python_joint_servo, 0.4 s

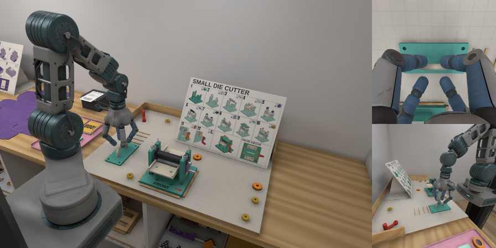R joints -50 55 4 138 0 37 38, 424 108 83, 0 0 -100, 74 -68 0, 37, tips 0 -28 157, 27 0 156, 0 28 156, -28 0 156. Torso joints 579. Base. Camera -269 -471 711, 78 33 -52, 42 -91 5
arm.servo_j([-0.874, 0.952, 0.073, 2.414, -0.004, 0.654, 0.666])
arm.gripper.move(0.037)
arm.move_thumb(0.000, -0.028, 0.157)
arm.move_index(0.027, 0.000, 0.156)
arm.move_middle(0.000, 0.028, 0.156)
arm.move_ring(-0.028, 0.000, 0.156)
torso.move(0.579)
base.move(0.000, 0.000, 0.000)

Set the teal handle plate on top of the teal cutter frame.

arm.servo_j([-0.928, 1.033, 0.193, 2.400, -0.004, 0.550, 0.639])
arm.gripper.move(0.040)
arm.move_thumb(0.000, -0.030, 0.158)
arm.move_index(0.030, 0.000, 0.157)
arm.move_middle(0.000, 0.030, 0.157)
arm.move_ring(-0.030, 0.000, 0.158)
